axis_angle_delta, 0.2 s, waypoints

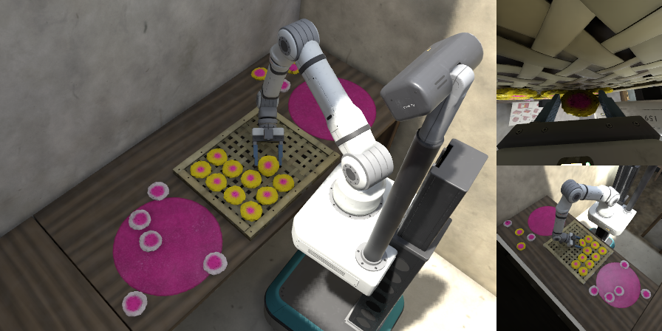R 395 -4 47, -53 66 -53, -78 -63 -1, 73. Base. Camera -155 822 1360, 36 -47 -80, -79 -62 1

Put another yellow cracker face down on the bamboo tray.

position: 0.1 -0.2 -0.4; rotation: -0.79 -0.62 -0.04 0.1; gripper: 8.8
base: 0.0 0.0 0.0
